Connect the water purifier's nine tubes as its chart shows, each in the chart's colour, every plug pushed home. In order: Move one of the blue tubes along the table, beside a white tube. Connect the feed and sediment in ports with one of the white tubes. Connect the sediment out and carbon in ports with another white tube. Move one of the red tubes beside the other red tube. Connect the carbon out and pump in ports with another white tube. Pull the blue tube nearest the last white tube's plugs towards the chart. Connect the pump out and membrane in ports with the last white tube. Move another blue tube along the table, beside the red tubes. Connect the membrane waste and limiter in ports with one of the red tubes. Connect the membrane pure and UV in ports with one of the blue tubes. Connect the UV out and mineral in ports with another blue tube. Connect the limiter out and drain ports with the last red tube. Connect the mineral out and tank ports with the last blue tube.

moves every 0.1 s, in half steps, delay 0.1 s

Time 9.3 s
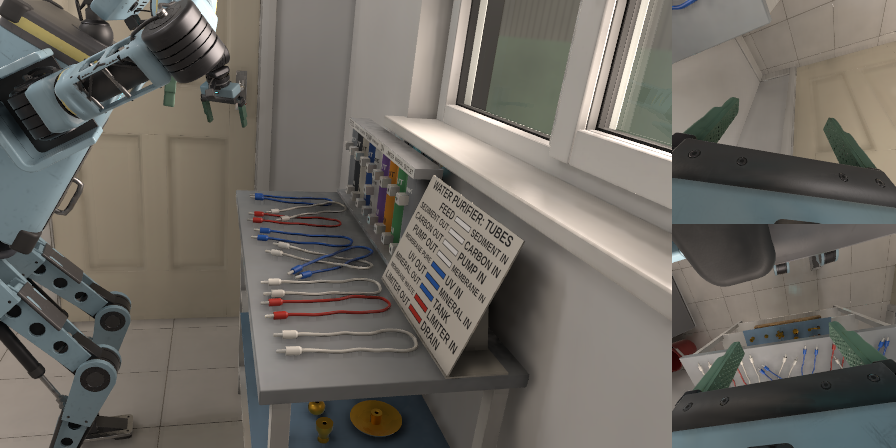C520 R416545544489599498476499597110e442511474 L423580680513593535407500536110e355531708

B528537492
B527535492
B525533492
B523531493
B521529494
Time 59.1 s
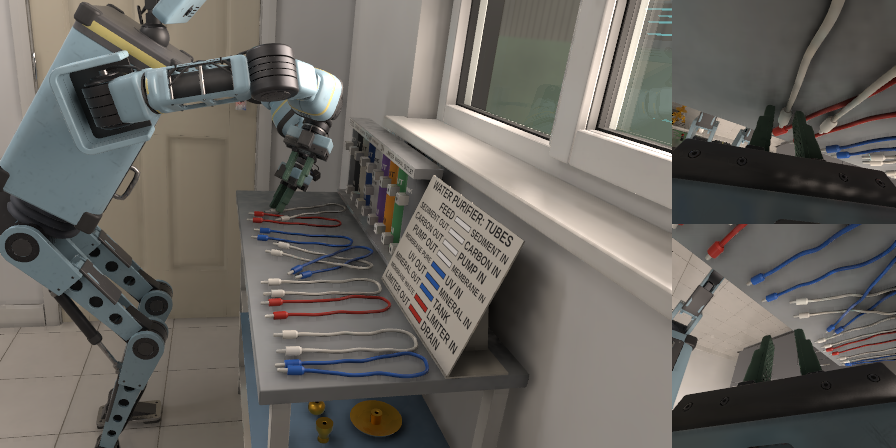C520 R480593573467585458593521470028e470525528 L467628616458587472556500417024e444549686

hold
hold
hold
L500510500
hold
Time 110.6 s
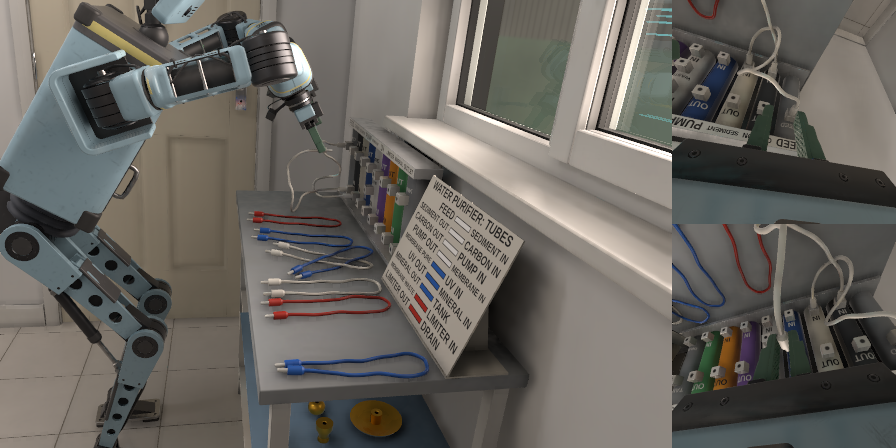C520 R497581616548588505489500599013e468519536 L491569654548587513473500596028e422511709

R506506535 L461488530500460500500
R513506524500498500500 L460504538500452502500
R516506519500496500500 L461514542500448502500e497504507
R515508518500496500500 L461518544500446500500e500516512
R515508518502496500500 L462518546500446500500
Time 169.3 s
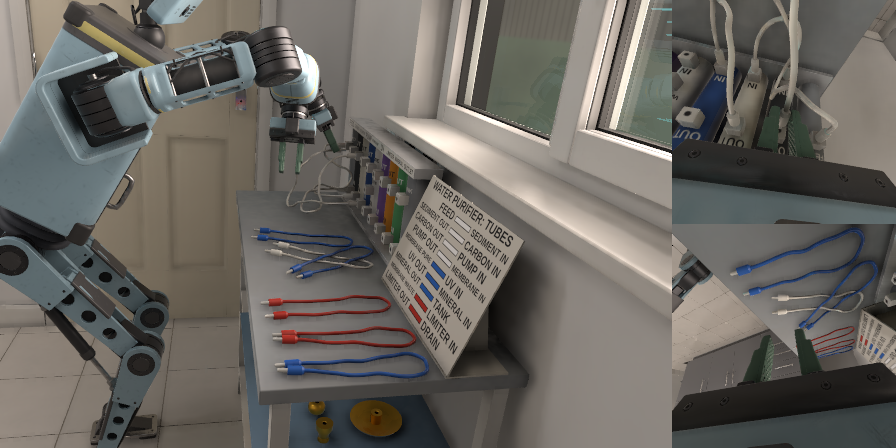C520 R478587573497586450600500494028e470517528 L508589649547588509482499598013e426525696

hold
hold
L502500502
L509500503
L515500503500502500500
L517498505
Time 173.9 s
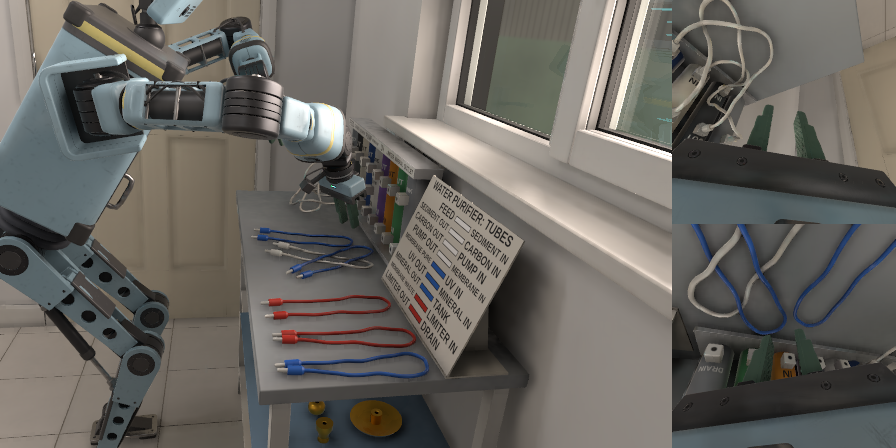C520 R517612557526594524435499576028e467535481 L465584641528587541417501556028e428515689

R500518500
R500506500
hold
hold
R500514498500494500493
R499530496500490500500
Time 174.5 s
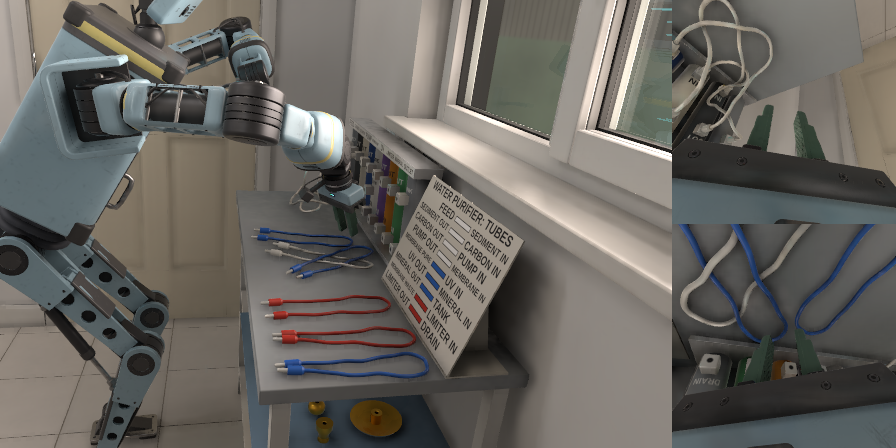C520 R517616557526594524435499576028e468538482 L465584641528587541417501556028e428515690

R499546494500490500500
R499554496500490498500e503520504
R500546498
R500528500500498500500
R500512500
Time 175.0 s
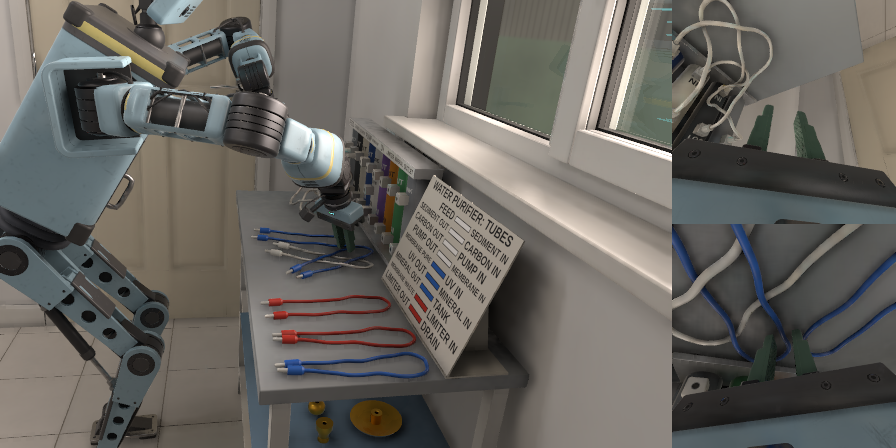C520 R517627557524594526429499570021e468543483 L465584641528587541417501556028e428515690

hold
L502500500
hold
R500506500500500500479
hold
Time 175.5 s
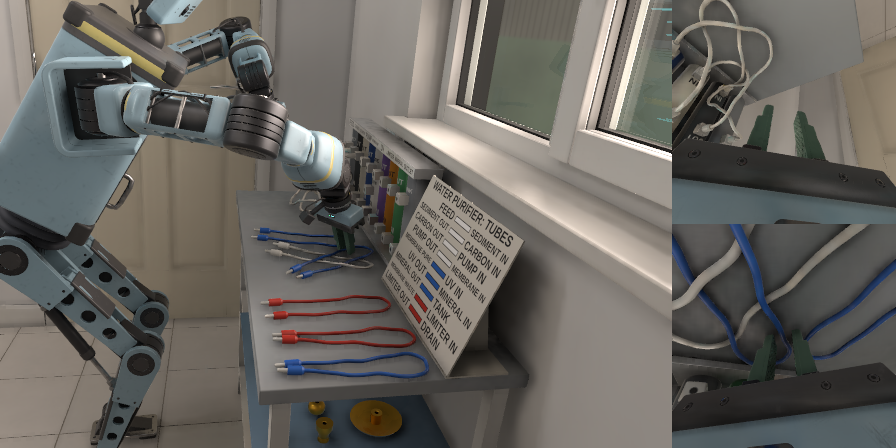C520 R517628557524594526429499570021e468544483 L465584641529587541417501556028e428515690

R503506495
hold
hold
R503498495
R503486495
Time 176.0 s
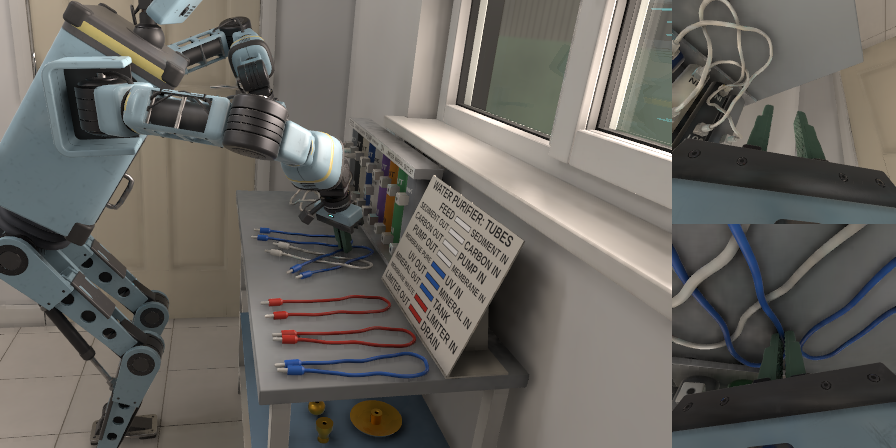C520 R516628557524593526429498570005e468544483 L464584641529587541417501556028e428515690

R499460496
R495436497
R489416494
R484402489
R479392484e474446468
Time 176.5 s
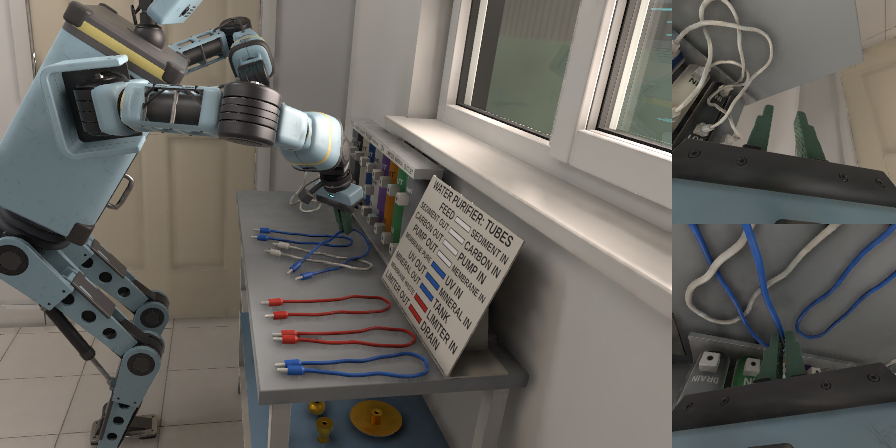C520 R515612555525593526429499570005e466538479 L465584641529587541417501556028e428515690

R474388482e472444470 Le499494496
R474386482498500500500
R475386484
R474390482
R474388482e472460483
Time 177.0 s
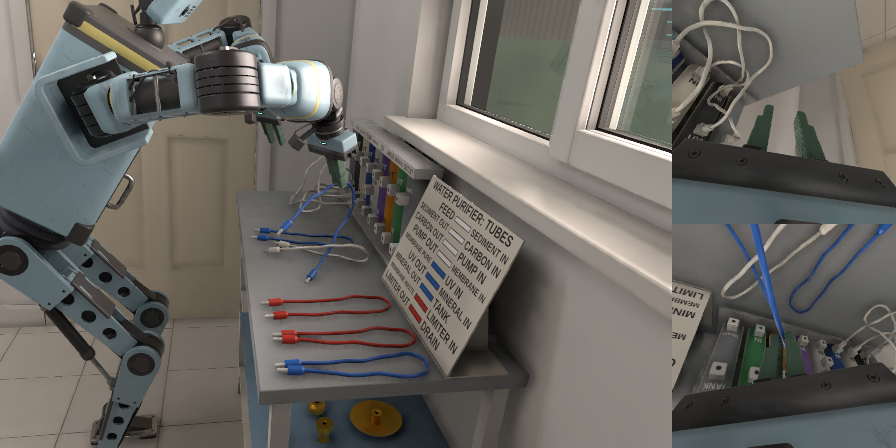C520 R508582551525593525428500570005e458525470 L465584641528587541417501556028e427514689

R475388484e477470486
R475386484498502502500e486484490
R477388484498502502500e493492495
R477390484e496492499
R477402486e499490504
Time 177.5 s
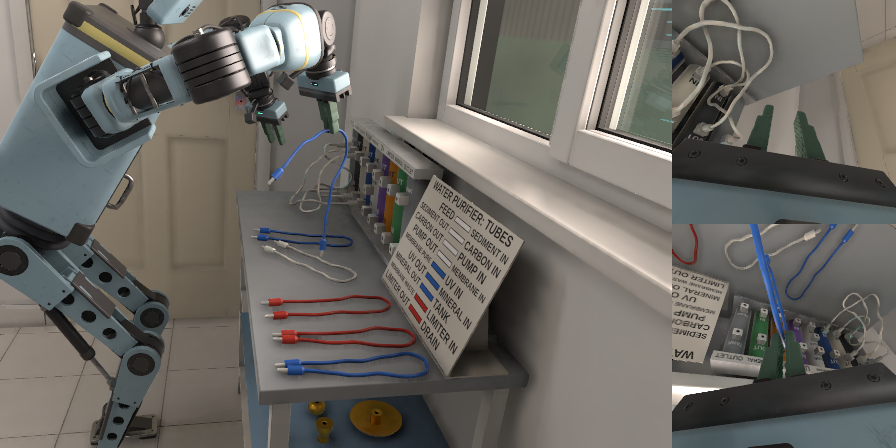C520 R501551546524594525429500570005e453518467 L465584641528587541417501556028e427514689

R479414487e501490508
R486438490
R493462495
R498482498
hold
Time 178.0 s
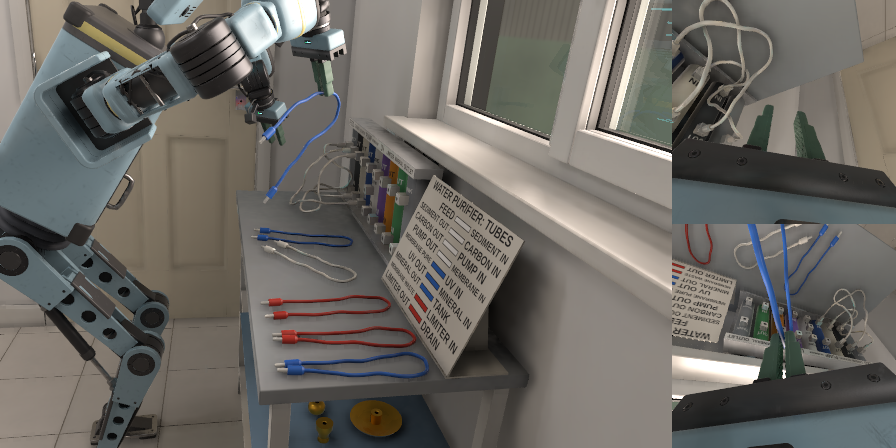C520 R497534543524594525429500570005e453516468 L465584641528587541417501556028e427514689

hold
hold
hold
R500502498
hold
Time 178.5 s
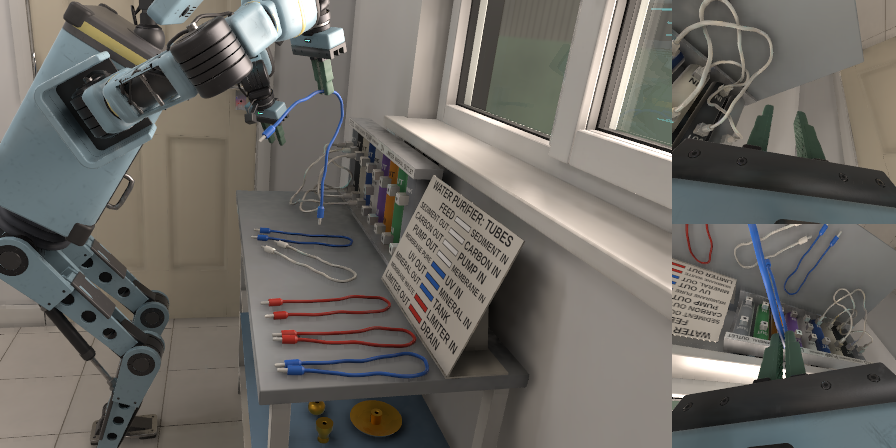C520 R497533543524594525429500570005e453515468 L465584641528587541417501556028e427514689

hold
hold
hold
hold
hold
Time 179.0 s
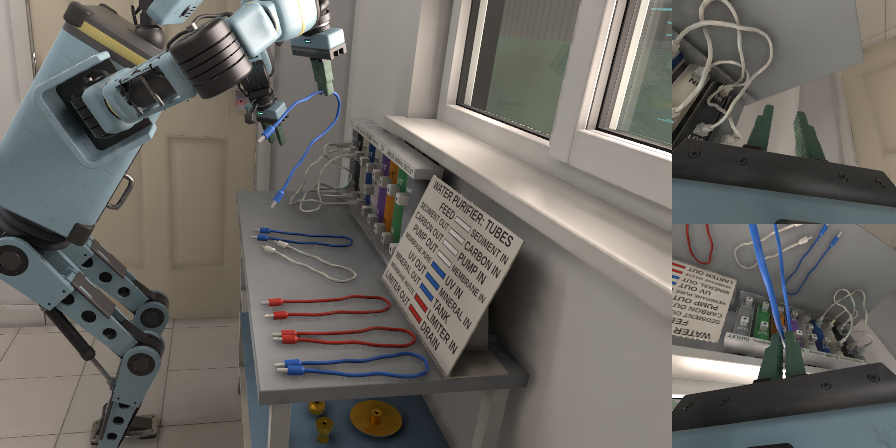C520 R497534543524594525429500570005e453516468 L465584641528587541417501556028e427514689

hold
hold
hold
hold
hold
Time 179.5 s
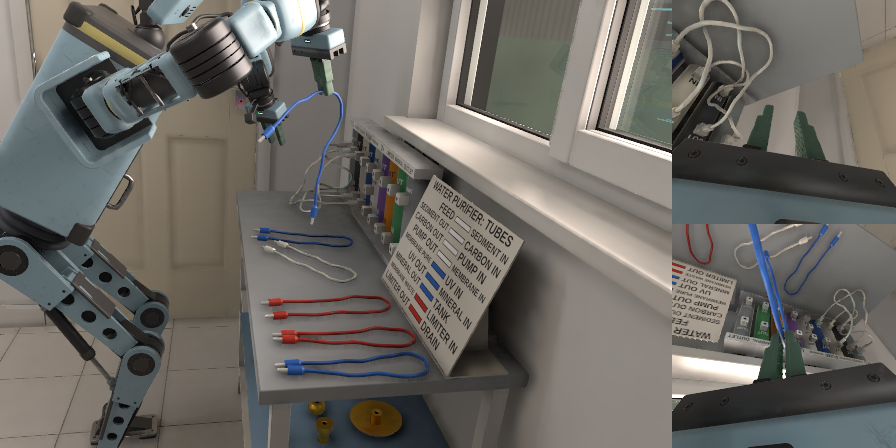C520 R497534543524594525429500570005e453516468 L465584641528587541417501556028e427514689

hold
hold
hold
hold
hold
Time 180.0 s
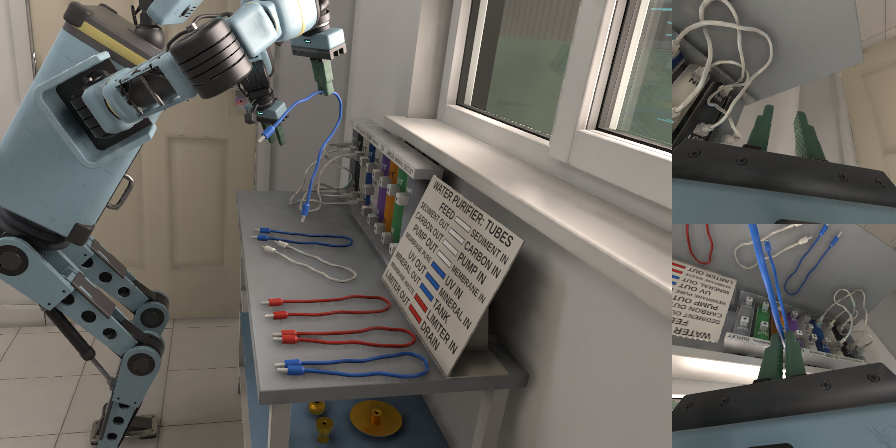C520 R497534543524594525429500570005e453516468 L465584641528587541417501556028e427514689

hold
hold
hold
hold
hold
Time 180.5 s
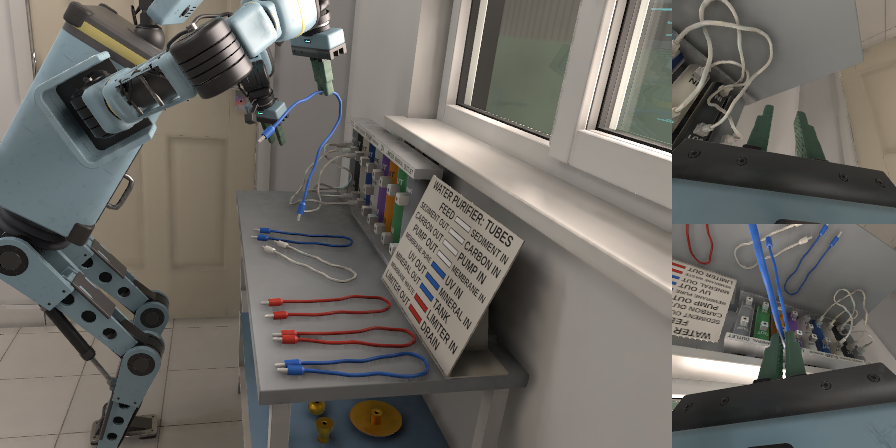C520 R497534543524594525429500570005e453516468 L465584641528587541417501556028e427514689

hold
hold
hold
hold
hold
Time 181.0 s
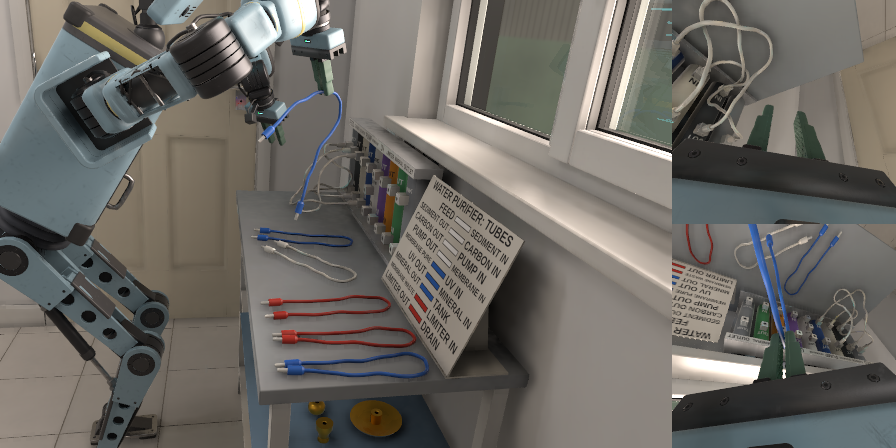C520 R497534543524594525429500570005e453516468 L465584641528587541417501556028e427514689

hold
hold
hold
hold
R498500490500506500500
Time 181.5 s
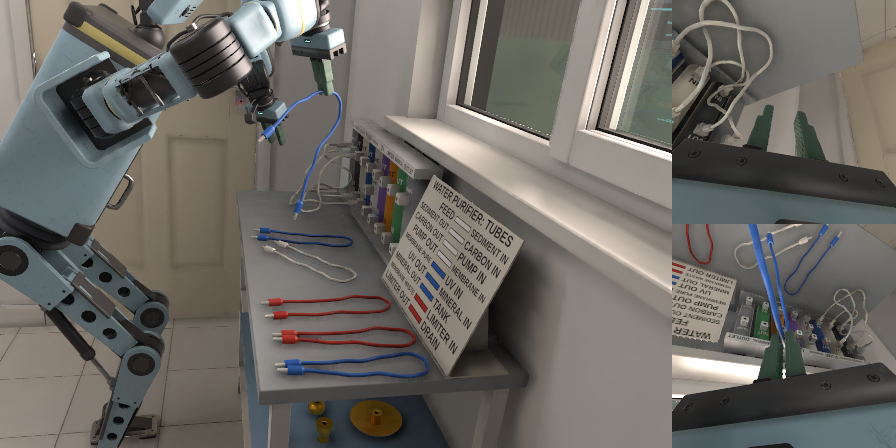C520 R497534543524594525429500570005e453516468 L465584641528587541417501556028e427514689

R496500476500512500500
R494500454500522500500 L500500500
R491500437500532500500
R487498419500540500500
R485498409498544500500
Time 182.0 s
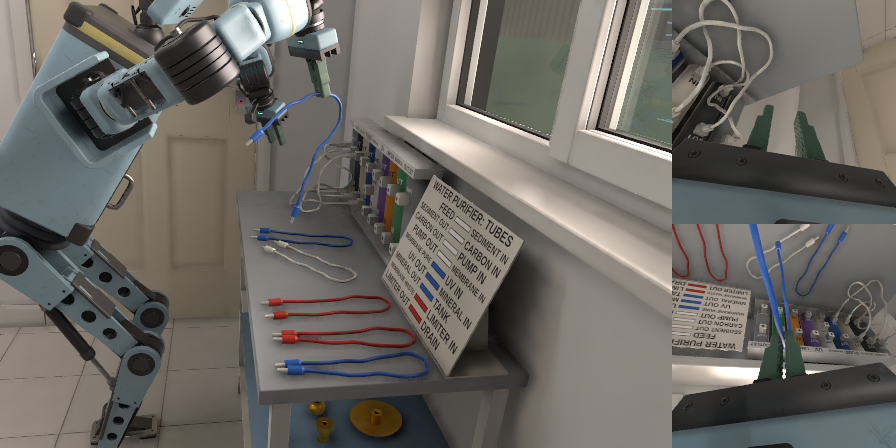C520 R495534532529594519444500583005e449517462 L465584641528587541417501556028e427514689

R485500405498546500500e455514455
R487504407500546500500e453516456
R486516413500544500500e460530459
R488534423500538502500e469542465
R495558438500530502500
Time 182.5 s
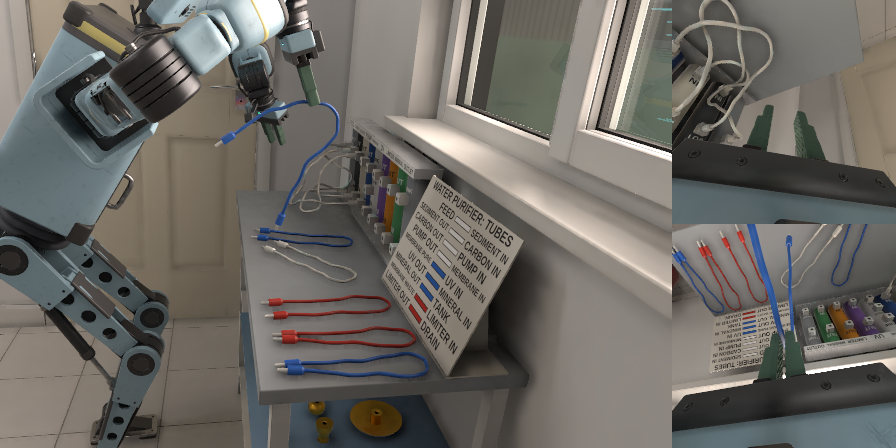C520 R491536507534594506483500598005e437523450 L465584641529587541417501556028e427514689

R502576453500524500500
R510588468500516500500
R521594482500510500500
R535596492
R542594498500502500500
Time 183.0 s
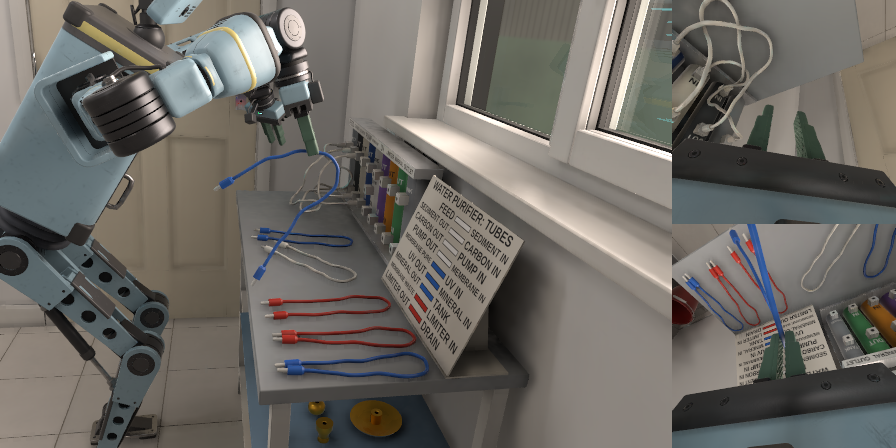C520 R494559497534594500500500600005e430535443 L465584641529587541417501556028e427514689

R545592504
R545590510500502500500
R544584520500508500500e530502519
R545578535500512498500
R544568551500518498500
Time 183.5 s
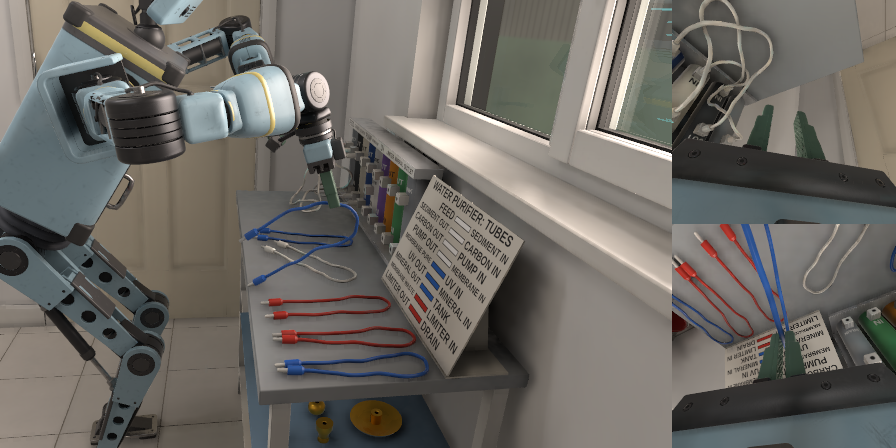C520 R507583500534594499505500600005e434539445 L465584641528587541417501556028e427514689

R542568562500522500500
R542568562502520500500
R541572556502514500500
R536576544
R534580530500498498500
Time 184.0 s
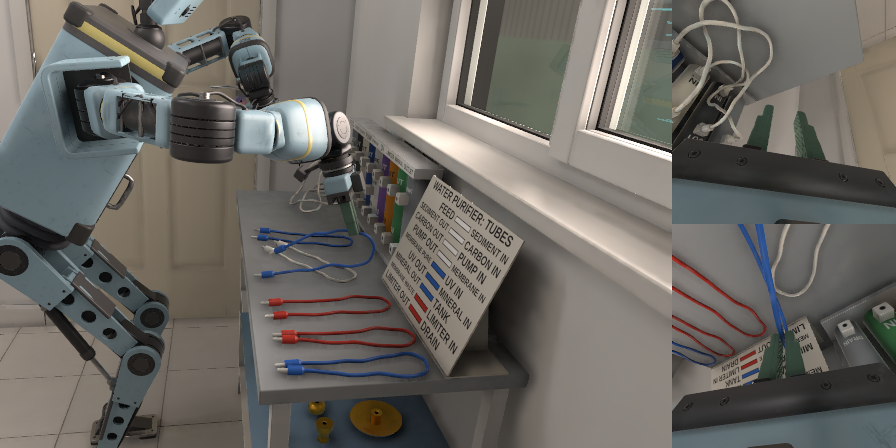C520 R518602515533594494521499598005e451541458 L465584641528587541417501556028e427514689

R529580515500492498500e523524526
R523576506500486500500
R516564499500482500500
R511554494500484500500
R507538493500488500500
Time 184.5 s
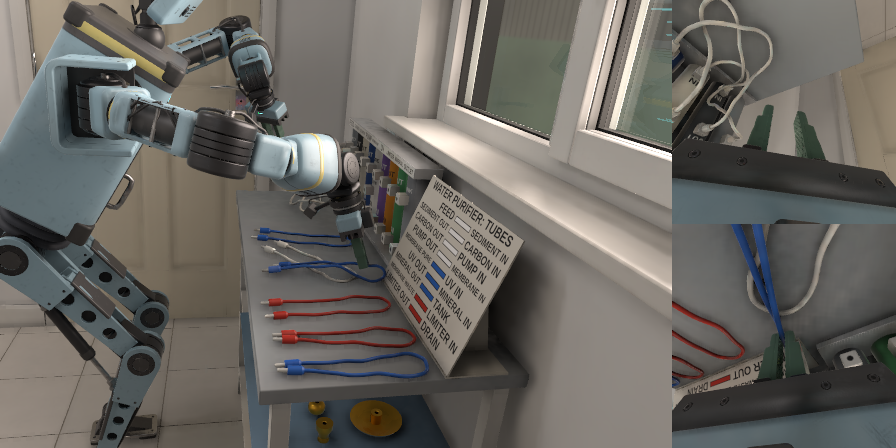C520 R525622518534594497510499599005e458548465 L465584641529587541417501556028e427514689

R503524495500492502500
R503512495
hold
R501504496500500500500
hold
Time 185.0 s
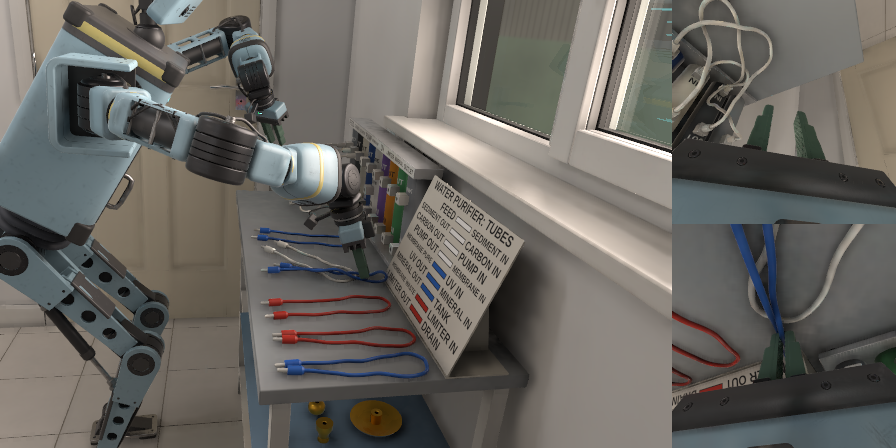C520 R526626518534594499505499600005e457551465 L465584641529587541417501556028e427514689

hold
hold
hold
hold
L502500498
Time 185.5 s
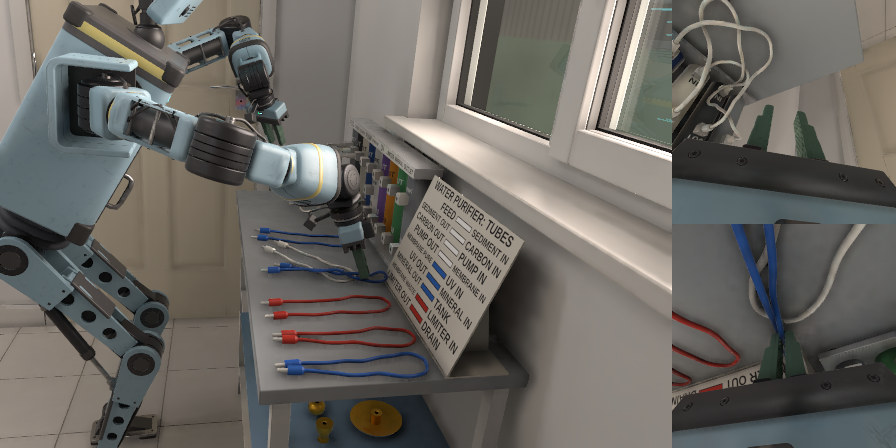C520 R526626518535594500505499600005e457551465 L465584641529587541417501556028e427514689

hold
hold
hold
R500502498500502502523
hold
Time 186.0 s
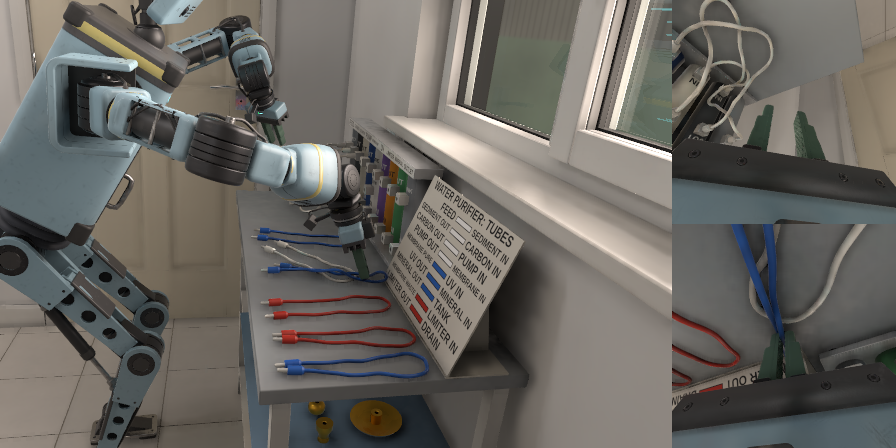C520 R526626518534594500505499600005e457551465 L465584641529587541417501556028e428514689

hold
R500502498498500500500
hold
hold
hold
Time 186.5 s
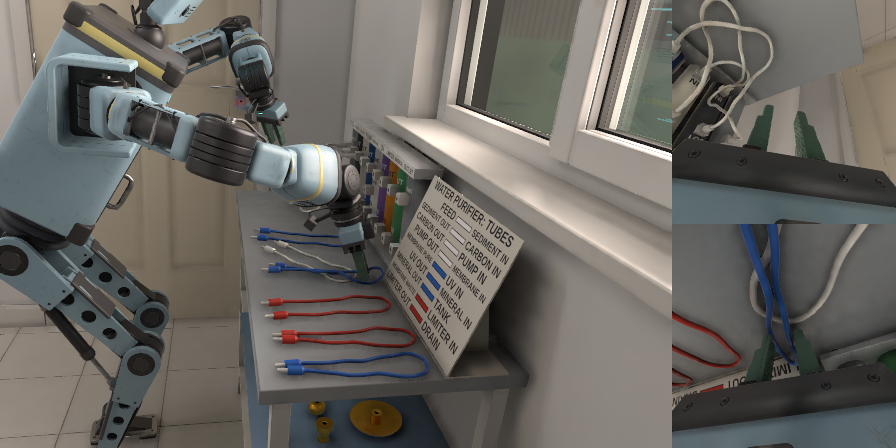C520 R526626517534594499505499600028e457551465 L465584641528587541417501556028e428514689

hold
hold
hold
hold
hold
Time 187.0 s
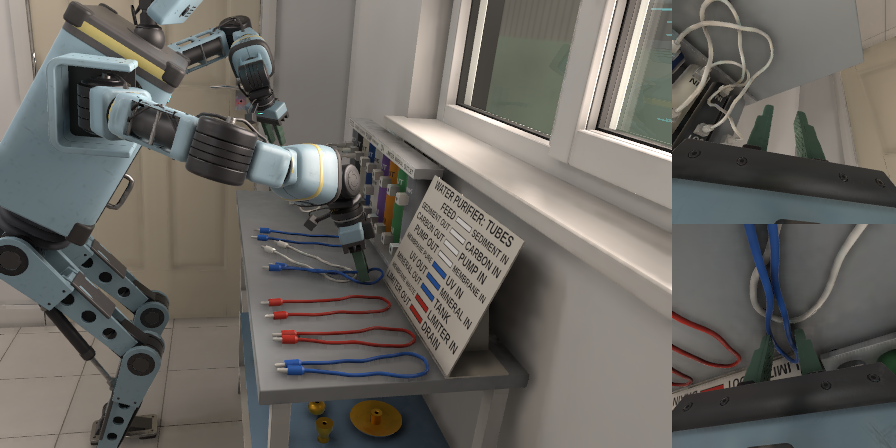C520 R526626517534594499506499600028e457551465 L465584641528587541417501556028e428514689

hold
hold
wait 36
R498498502 L500500498500498500500
R497490507 L501502494500494502500
R489478518 L501504486498488502500
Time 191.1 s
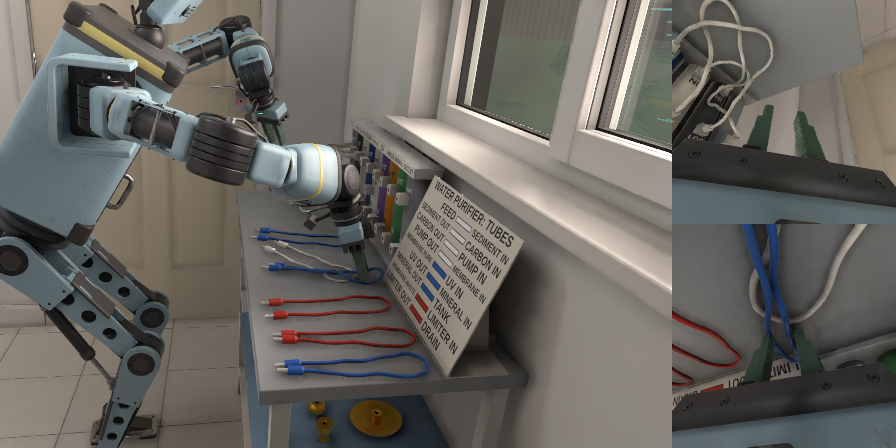C520 R525626518534594499506499600028e457551465 L465584641528587541417500555028e428514689

R478464535 L504506477496480503500
R468454547500508500500 L505506471494472503500
R458450550498522498500 L506508464492466503500
R452454547494540499500e525476534 L505510460491464504500
R452462539492560499500e534480551 L505510460490462502500
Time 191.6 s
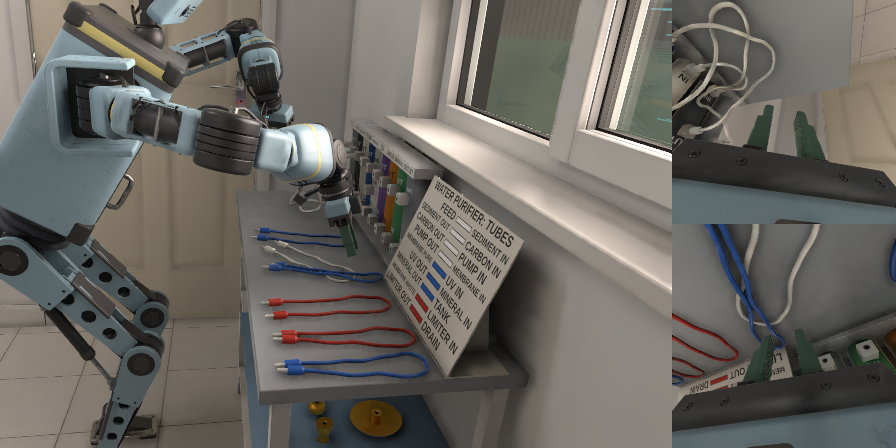C520 R517615528534594494517500599028e459547467 L466586633515589542406500534028e434516681

R454472529490574500500e538484562 L507508462492464501500
R453478523488584500500 L507510460492464501500
R455478518486590503500 L507508458492464501500
R457480518487592506500 L507508460492464499500
R454480516489592508500e524476567 L505510460492462499500
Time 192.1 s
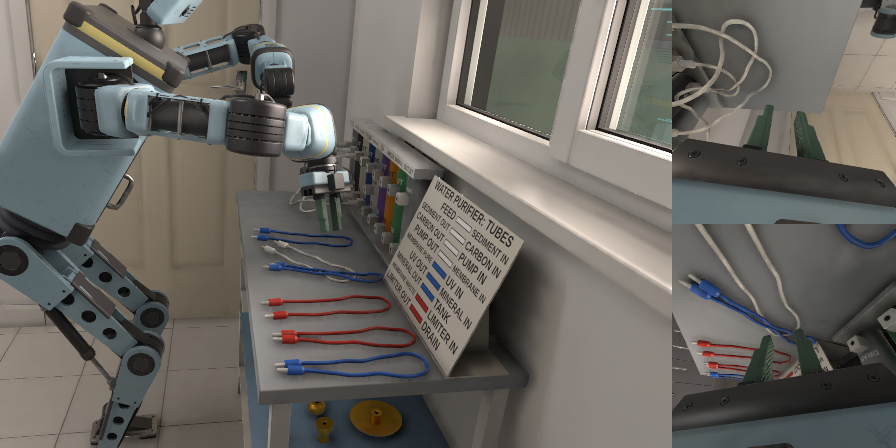C520 R505607535516592464579511561028e469544483 L468588622500592538400500499028e440519672

R454480516491590508500e515446558 L505510460490462500500e512508475
R456478516492590510500e508448543 L505508460489464498500
R456480516494590511500e505478526 L507508460491464497500
R455482518498590513500 L507510460493464497500
R455482518500590512500 L507510460493464497500
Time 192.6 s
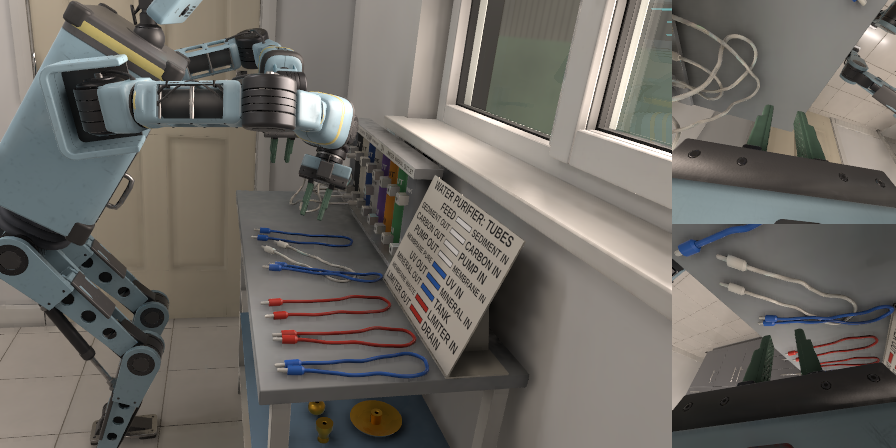C520 R492602541472588462596522481028e473535496 L469591612489595529406500465028e444522665

R454482516502590512500 L507508460491464496500
R455482518504590511500 L505508460491464496500
R455482518506590513500e476502433 L505508460493464495500
R455482518510588510500e465504419 L507510460493462495500
R456482516510584508500e455514409 L505508462495464495500
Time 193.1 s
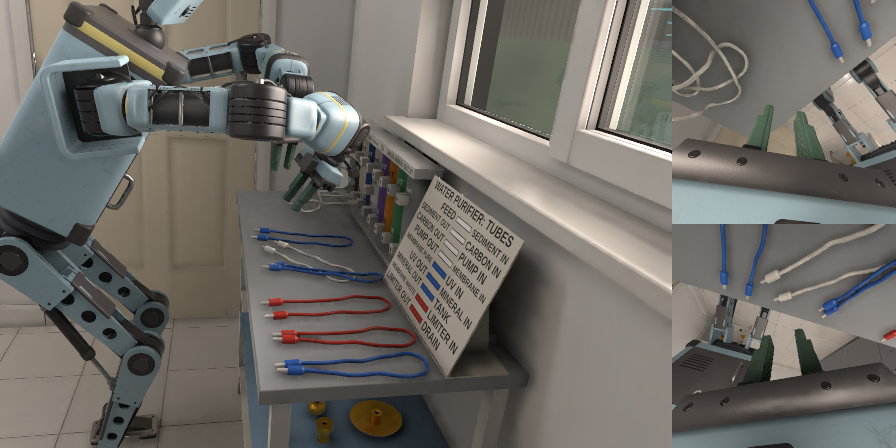C520 R480597546444583503546534418028e469538484 L471593601485597517424500435028e446525660

R462484515509574506500e452510417 L506506466495470495500
R472488511509558504500 L504506475495478497500
R481490509507540503500 L503504483497484496500
R489498506504522501500 L501504492500490498500
R496498503502508500500
